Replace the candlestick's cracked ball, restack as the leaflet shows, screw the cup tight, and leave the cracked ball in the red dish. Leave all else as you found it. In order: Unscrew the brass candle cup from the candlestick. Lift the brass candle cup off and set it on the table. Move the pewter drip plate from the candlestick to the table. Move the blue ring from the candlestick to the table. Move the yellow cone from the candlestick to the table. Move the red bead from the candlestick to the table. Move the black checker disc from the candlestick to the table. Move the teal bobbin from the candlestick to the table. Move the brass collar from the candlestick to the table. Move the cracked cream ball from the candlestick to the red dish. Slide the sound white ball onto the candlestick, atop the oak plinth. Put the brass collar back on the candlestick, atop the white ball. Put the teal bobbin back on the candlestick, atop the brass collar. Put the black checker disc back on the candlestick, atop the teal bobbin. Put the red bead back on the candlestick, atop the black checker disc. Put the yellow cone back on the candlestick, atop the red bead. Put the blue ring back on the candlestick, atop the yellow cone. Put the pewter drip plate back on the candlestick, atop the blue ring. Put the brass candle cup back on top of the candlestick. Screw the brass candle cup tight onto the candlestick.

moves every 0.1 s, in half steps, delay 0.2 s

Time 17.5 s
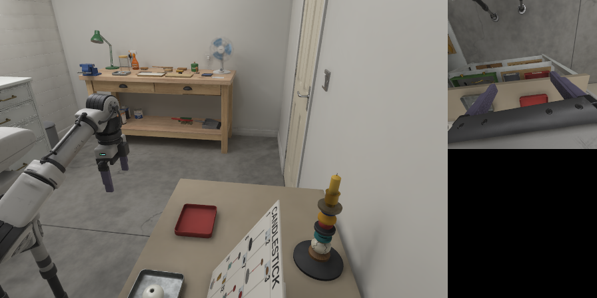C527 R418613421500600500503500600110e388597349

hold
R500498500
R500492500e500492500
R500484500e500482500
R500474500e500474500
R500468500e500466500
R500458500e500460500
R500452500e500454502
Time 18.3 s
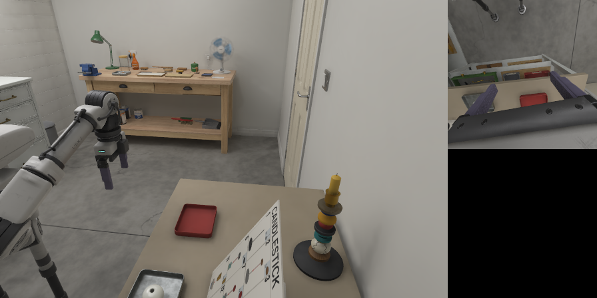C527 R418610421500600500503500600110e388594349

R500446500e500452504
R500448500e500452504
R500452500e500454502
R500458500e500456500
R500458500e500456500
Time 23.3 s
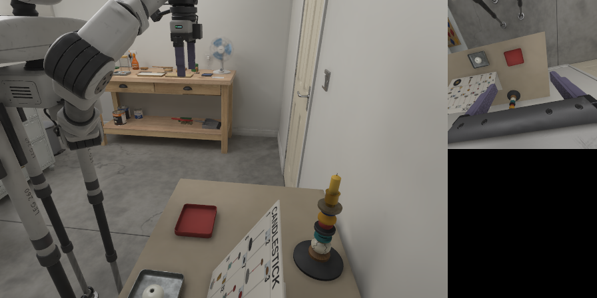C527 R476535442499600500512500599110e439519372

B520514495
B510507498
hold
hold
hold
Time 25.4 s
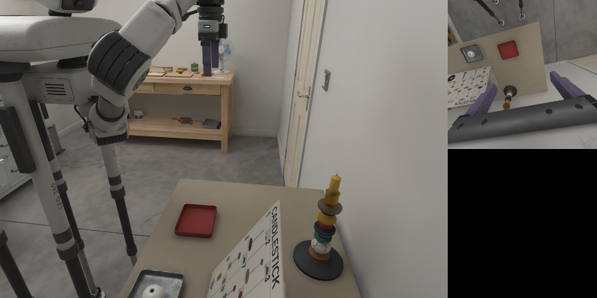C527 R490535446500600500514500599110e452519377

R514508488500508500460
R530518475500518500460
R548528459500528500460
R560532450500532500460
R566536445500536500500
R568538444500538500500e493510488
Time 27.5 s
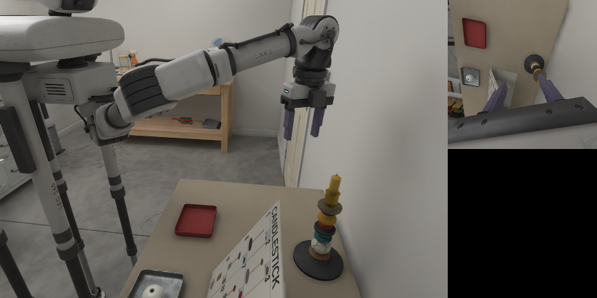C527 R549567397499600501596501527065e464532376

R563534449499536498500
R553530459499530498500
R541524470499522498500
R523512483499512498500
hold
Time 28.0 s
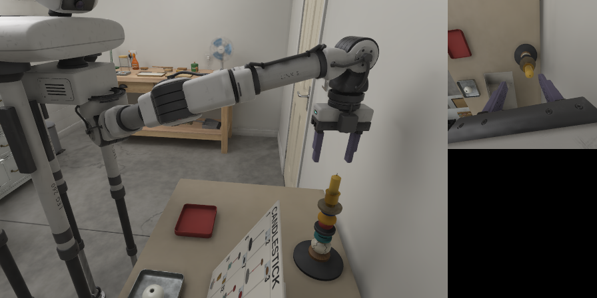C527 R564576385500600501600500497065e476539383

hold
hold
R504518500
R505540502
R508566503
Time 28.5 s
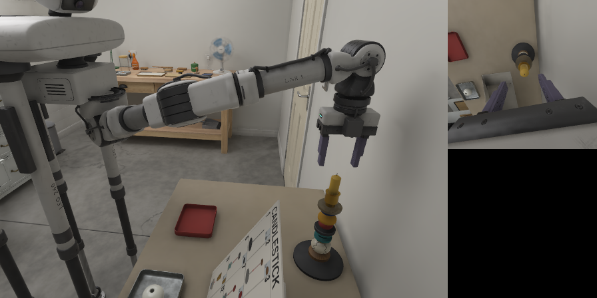C527 R566576384500600500600500493065e479541385

R508580503e500528482
R505580502
R503570501
R501560502
R501550502500500500500
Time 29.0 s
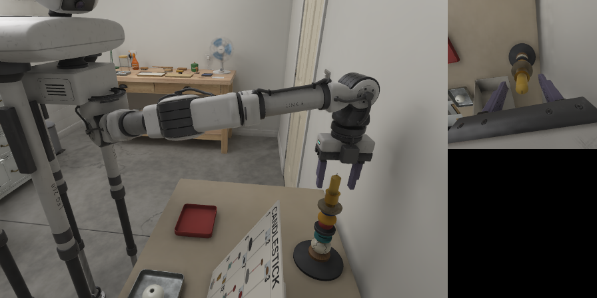C527 R568594384500600500600500493065e478547382

R500530500
hold
hold
R500498500500500500460
R500500500500500500460
R500500500500500500460
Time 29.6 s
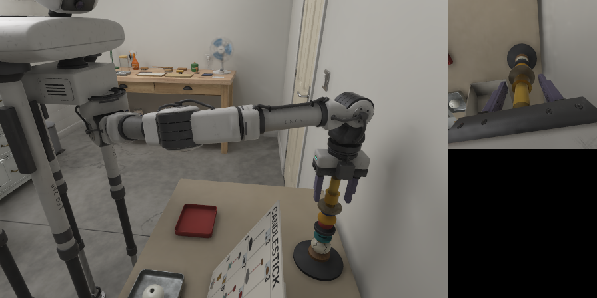C527 R568602384500600500600500493065e478552379

hold
hold
R500500500500500500460
R500500500500500500464
hold
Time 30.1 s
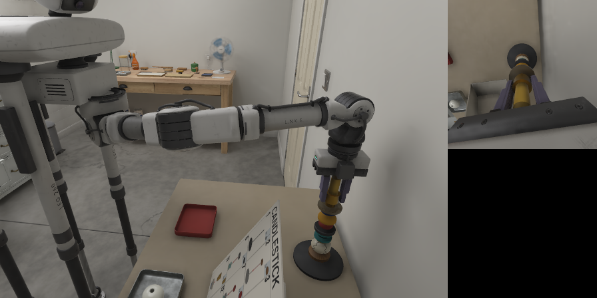C527 R567602384500600500600500493035e478552379

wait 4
R503500501500456500500
R503500501498412501500e504500503
R502500499498386501500
R502500499500384500500
R500500500501384502500e504506500
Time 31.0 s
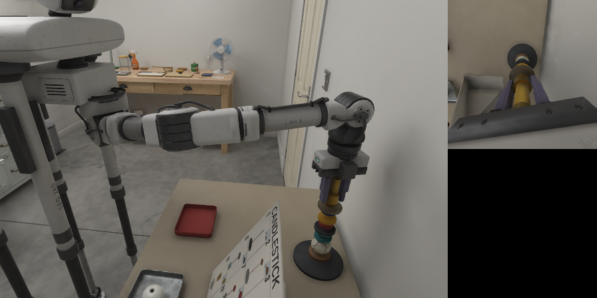C527 R567602384500600500598500520034e478552379

R500500500501386502500
R500500500499386503500
R500500500499386503500e504506503
R502500499498386501500
R502500499500386500500
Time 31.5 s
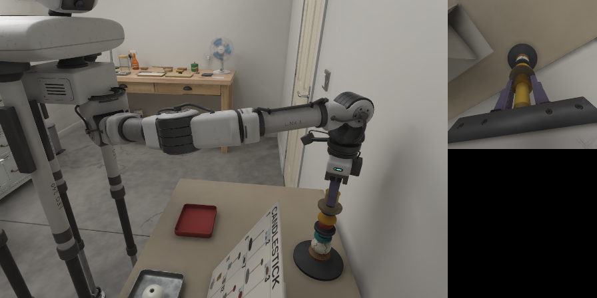C527 R567602384500600500536500593034e478554378

R502500499500386500500e503502501
R500500500498386501500
R500500500498386501500
R500500500499386503500e501504502
R500500500501386502500
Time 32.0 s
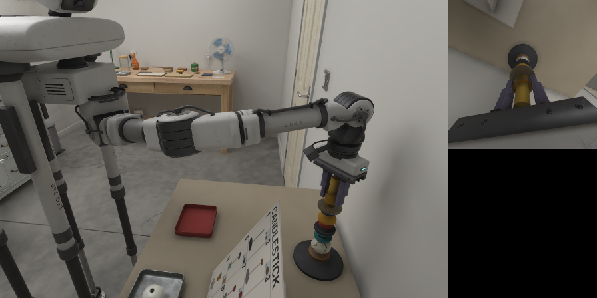C527 R567602384500600500441500581034e478555378

R502500499501386502500
R500500500501386502500e503504501
R500500500501394502500
R500500500501432502500
R500500500500472500500
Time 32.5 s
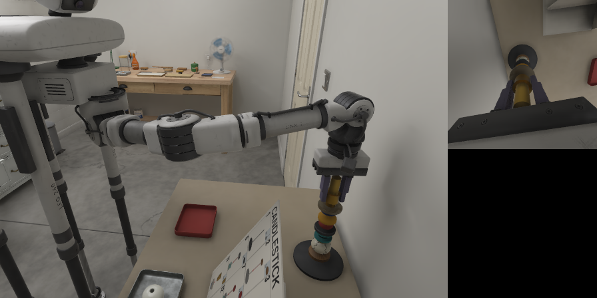C527 R567602384500600500400500494034e478557378

hold
hold
R502500499498500501512
hold
hold
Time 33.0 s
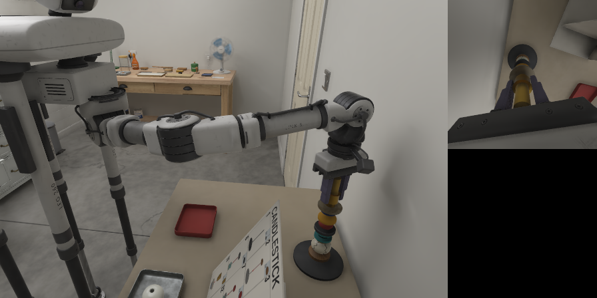C527 R567602384500600500407500464034e478557378

hold
hold
hold
R498500501500508500500
R500500500500546500500e498496501
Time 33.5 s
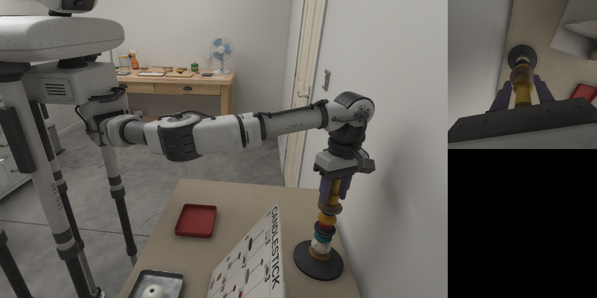C527 R568602384500600500407500464046e479557378

R500500500502588499500
R500500500500614500500e496494502
R500500500500618500500
R500500500499618498500e500494500
R500500500499620498500
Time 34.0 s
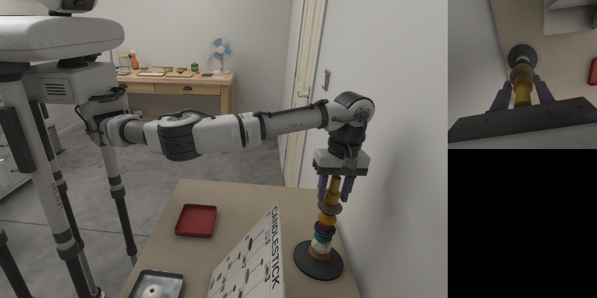C527 R568602384500600500401500514046e479557378

R499500498499620498500e497490499
R500500500502618499500
R500498500502618499500e498490501
R500500500500618500500
R500498500499620498500
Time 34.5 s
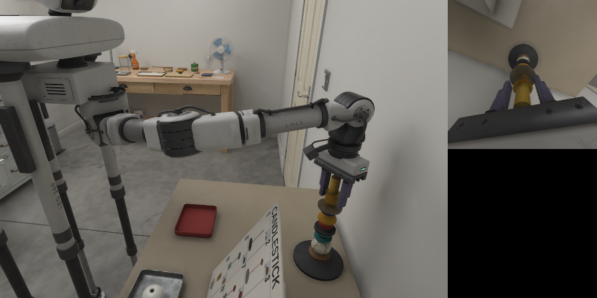C527 R568602384500600500462500593046e478555378

R500502500499620498500e498492501
R500500500499618498500
R501500502500618500500
R500498500502618499500e498494501
R500500500501620497500
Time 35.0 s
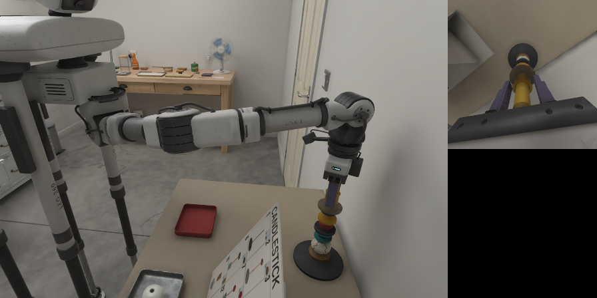C527 R568602384500600499561500579046e478553379

R499498498499620498500e496486502
R500500500500610500500
R500500500500572500500
hold
hold
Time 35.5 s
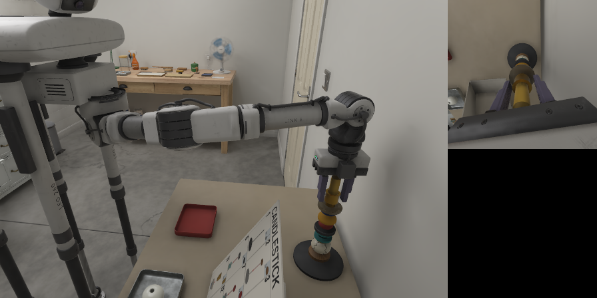C527 R568602384500600500599500489046e478551379

R500500500500500500460
R500500500500500500460
R500500500500500500460
R500500500500500500460
hold
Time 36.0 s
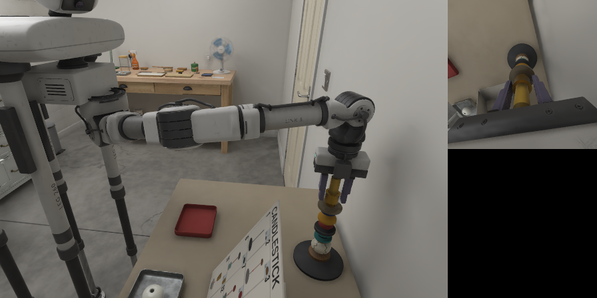C527 R567602384500600500597500476035e478552379

hold
R502500499500492500500
R502500499500454500500
R502500499500410500500e499502498
R502500499500386500500
R502500499501380502500
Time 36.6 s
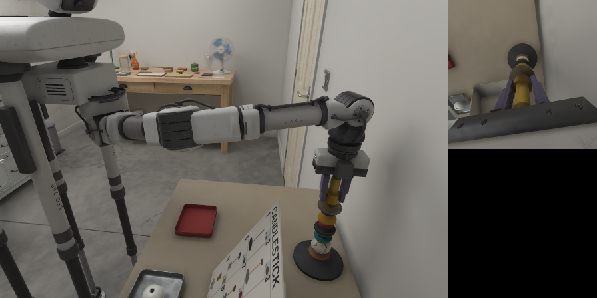C527 R567602384500600500600500496034e478552379

R502500499501380502500e503506501
R502500499501380502500
R502500499498380501500
R502500499498380501500e503506501
R502500499500380500500
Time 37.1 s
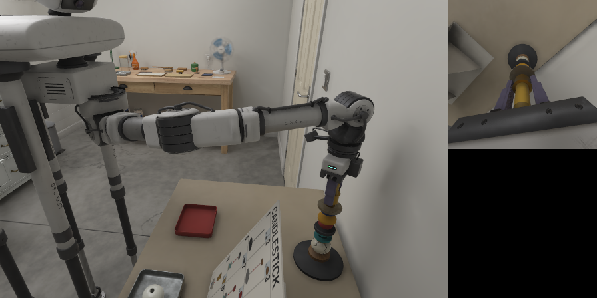C527 R567602384500600500555500584034e478553379

R502500499499380503500e503502505
R502500499498380501500
R502500499500380500500
R502500499500380500500e502504499
R502500499500380500500
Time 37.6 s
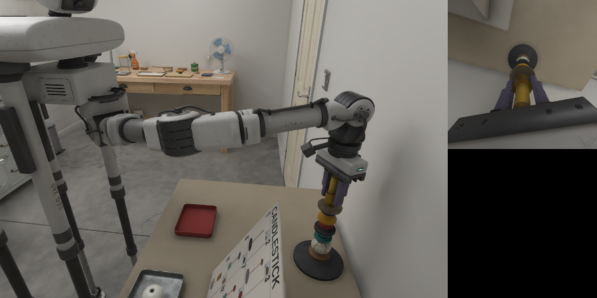C527 R567602384500600500456500590034e478555378

R502500499501378502500
R500500500501378502500e503504501
R500500500501380502500
R500500500498388501500
R500500500498426501500
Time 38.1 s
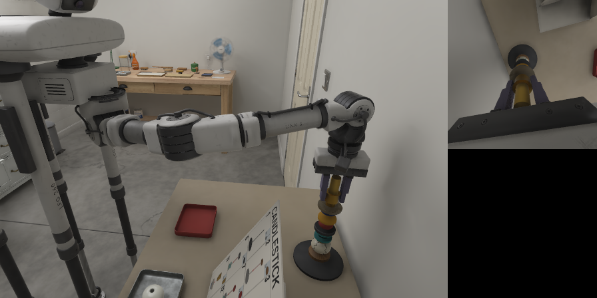C527 R567602384500600500400500506034e479557378

hold
R500500500501494502500
hold
hold
hold
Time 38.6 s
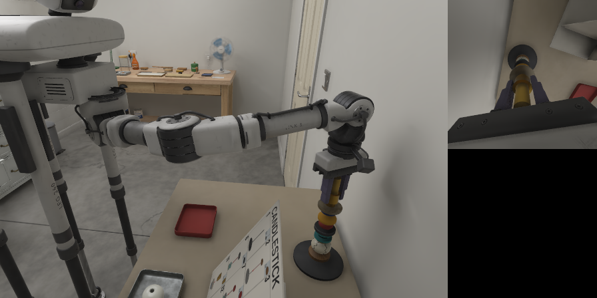C527 R568602384500600500407500464034e479558378

R500500500500500500512
Re501492502
hold
hold
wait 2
R500500500500526500500
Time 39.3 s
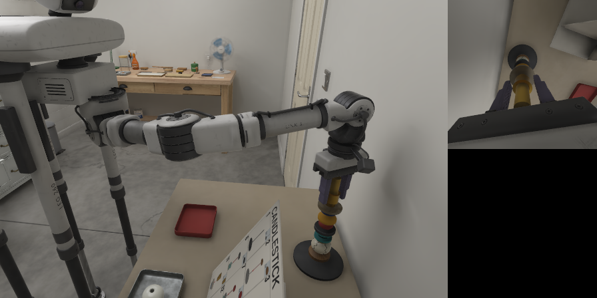C527 R568602384500600500407500464046e478557378

R500500500500570500500
R500502500500604500500e501494502
R500502500500616500500
R500500500500618500500
R500498500499620498500e497496499
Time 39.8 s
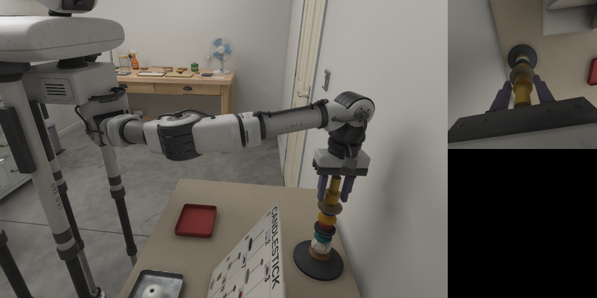C527 R568602384500600500401500514046e479557378

R500500500499620498500
R500498500500618500500e499490503
R500500500500618500500
R500498500499618498500e498490501
R500500500499620498500
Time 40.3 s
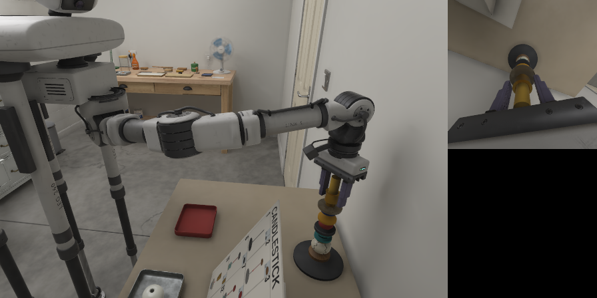C527 R568602384500600500462500592046e478556378

R500500500502620499500e499490503
R500502500502618499500
R500500500499618498500
R500498500499618498500e500492500
R500498500500620500500
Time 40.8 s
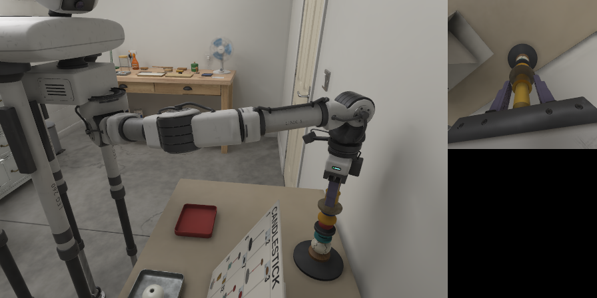C527 R568602384500600500561500579046e478554379

R500500500502620499500e499488503
R500502500501618497500
R499500498499594498500
R500498500500550500500
hold
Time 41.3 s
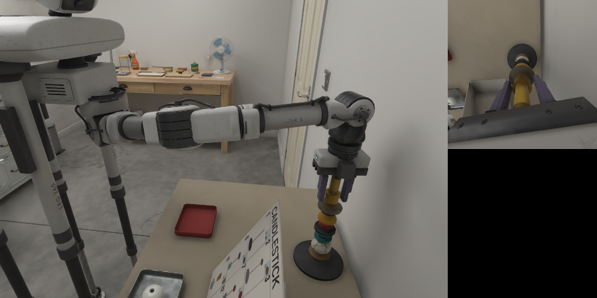C527 R568602384500600500599500489046e478552379

hold
R500500500500498500460
R500500500500500500460
R500500500500500500460
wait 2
R500500500500500500464
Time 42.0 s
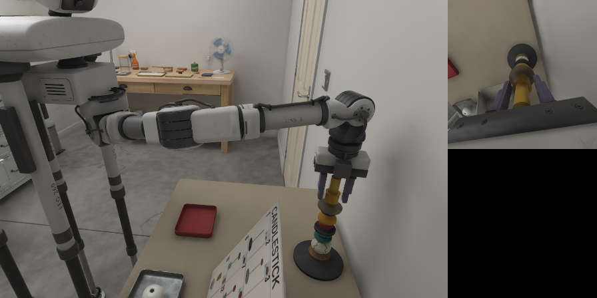C527 R568602384500600500597500476046e478552379

R502500499
hold
R502500499500474500500
R502500499500430500500e500500500
R502500499500396500500
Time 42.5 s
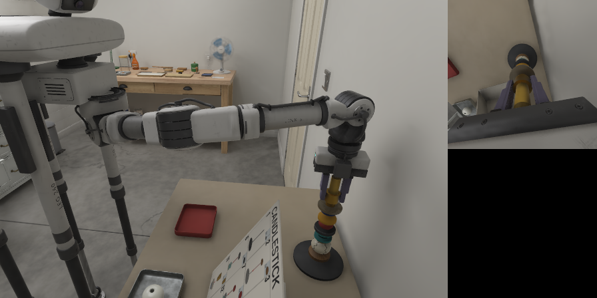C527 R567602384500600500597500477034e478552379

R502500499500384500500
R502500499500380500500e502506499
R502500499499380503500
R502500499499380503500
R502500499498380501500e502506499
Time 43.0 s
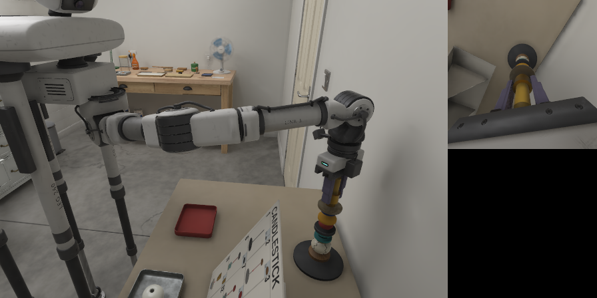C527 R567601384500600500578500563034e478553379

R502500499500378500500
R502500499500380500500e504504500
R502500499499380503500
R502500499498380501500e505504502
R503500501500380500500
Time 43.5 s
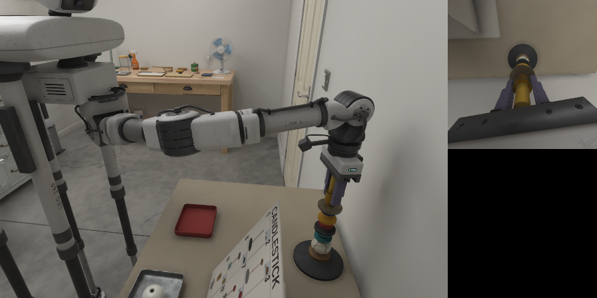C527 R567601384500600500485500599034e478555378

R503502501500380500500e500502500
R503502501500380500500
R502502499501380502500
R500502500501380502500e503502501
R500502500501380502500
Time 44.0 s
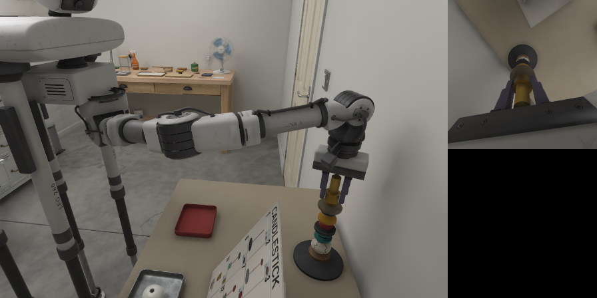C527 R567601384500600500407500537034e478556378

R501502502499406503500
R501502502499450503500
hold
R500502500500498500500
hold
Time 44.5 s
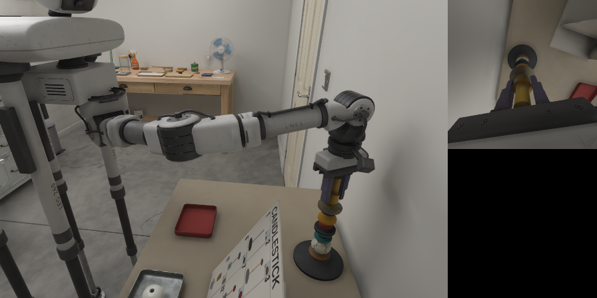C527 R568601384500600500407500464034e479557378

hold
R500502500500500500512
hold
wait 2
R500498500500508500500
R500498500500546500500e501494502
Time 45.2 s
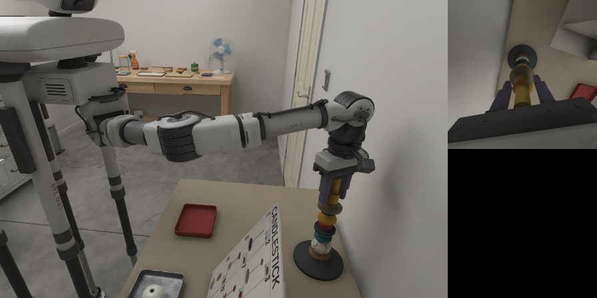C527 R568602384500600500407500464046e479557378

R500500500500590500500
R500500500500614500500e501492502
R500500500500618500500
R500498500499618498500
R500500500499618498500e500496500
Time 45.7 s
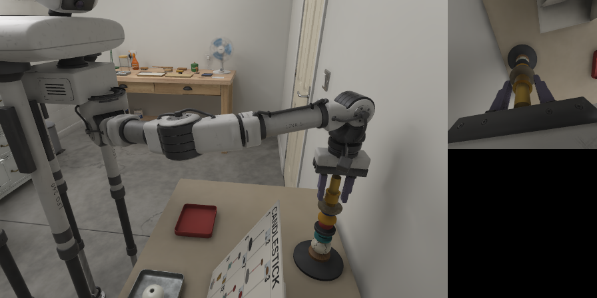C527 R568602384500600500401500514046e479557378

R500500500499618498500
R500500500500620500500e497490504
R500500500502620499500
R500498500501618497500e500490500
R500500500499618498500
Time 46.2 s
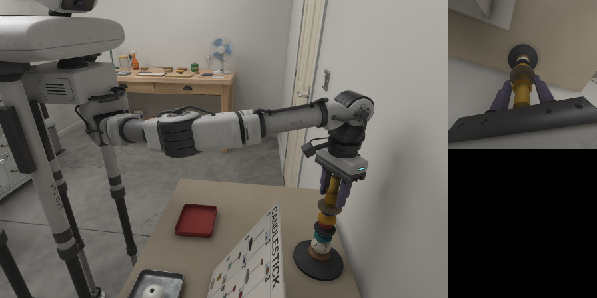C527 R567602384500600500472500596046e478555378

R500500500500618500500e499490503
R501500502500620500500
R500500500500620500500
R500500500499618498500e498492501
R499500498499618498500
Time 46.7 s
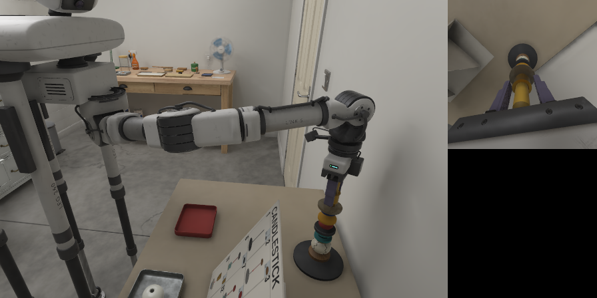C527 R568601384500600500569501572046e478553379

R500498500499618498500e496488502
R500500500501612497500
R502500499501572497500
R500500500500530500500
hold
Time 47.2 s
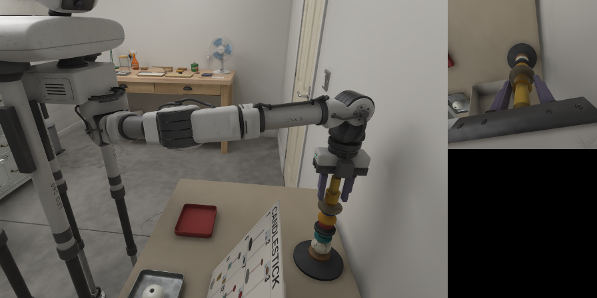C527 R568601384500600500598500482046e478551379

R501500502500500500460
R500500500500500500460
R499500498500500500460
R500500500500500500462
hold
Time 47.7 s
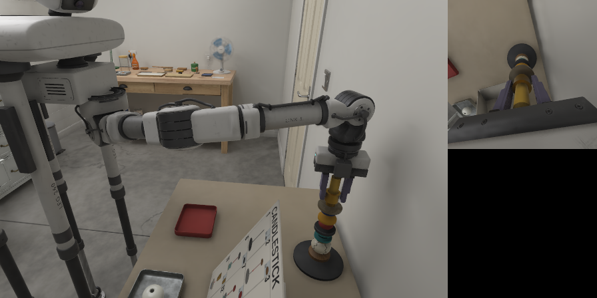C527 R567601384500600500597500476035e478552379

hold
R502500499500492500500
R502500499500452500500e501496502
R502500499500410500500
R502500499501386502500
R502500499501380502500e502510499
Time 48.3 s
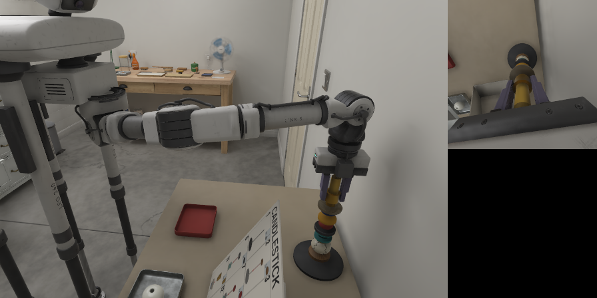C527 R567601384500600500600500496034e478551379

R502500499501380502500
R502500499498380501500
R502500499498380501500e503504501
R502500499498380501500
R502500499499380503500
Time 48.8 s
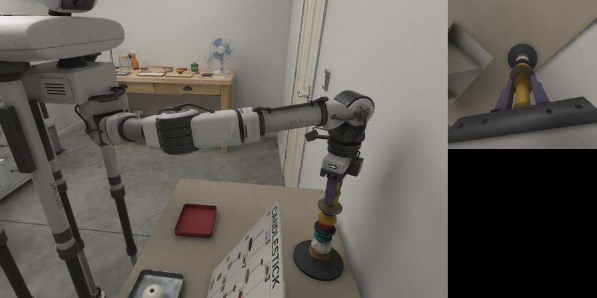C527 R567601384500600500555500584034e478554378

R502500499499378503500e505506504
R502500499498378501500
R502500499500380500500e500502500
R503500501500380500500
R503500501500380500500e503502501
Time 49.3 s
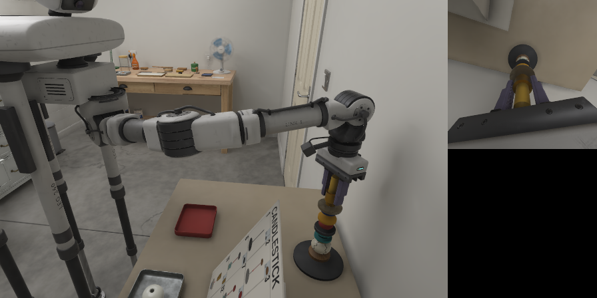C527 R567601384500600500455500589034e478555378

R503500501501380502500
R500500500501380502500
R500500500501380502500e501500502
R500500500501388502500
R500500500498428501500
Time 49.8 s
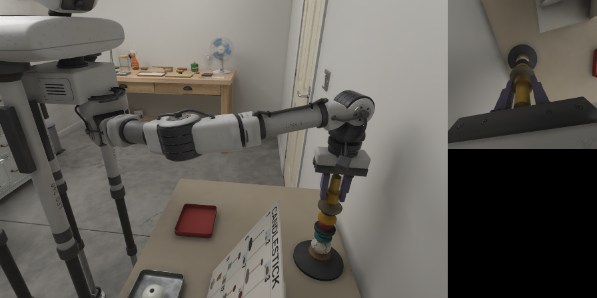C527 R567601384500600500400500506034e479557378

R501500502498470501500
hold
hold
R500500500501500502512
hold
hold
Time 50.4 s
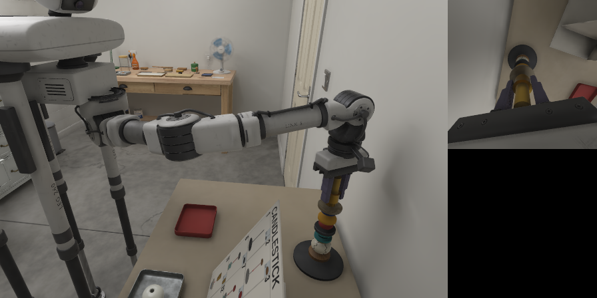C527 R568601384500600500407500464034e479557378

hold
hold
hold
R500500500500508500500
R500500500499546498500
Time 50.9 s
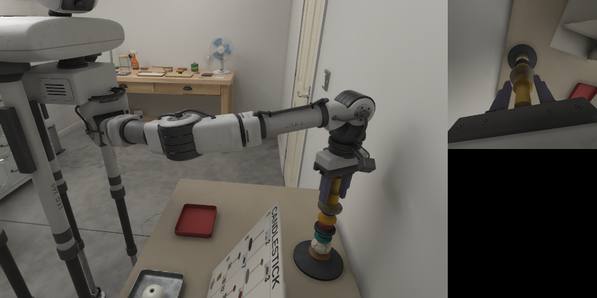C527 R568601384500600500407500464046e479557378

R500500500499590498500e496496497
R500500500500614500500
R500500500500618500500e502490504
R500502500500618500500
R500500500499618498500
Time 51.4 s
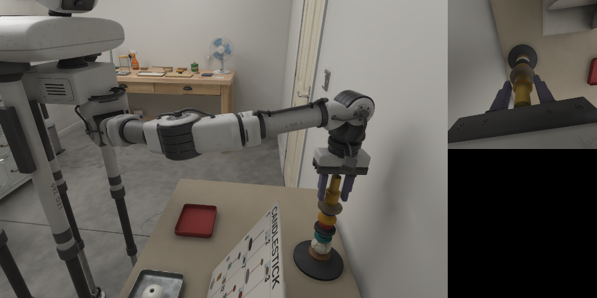C527 R568601384500600500401500514046e479556378

R500500500499620498500e500496500
R500500500500620500500
R500498500500618500500e497490504
R500498500501618497500
R500498500499618498500e498490501
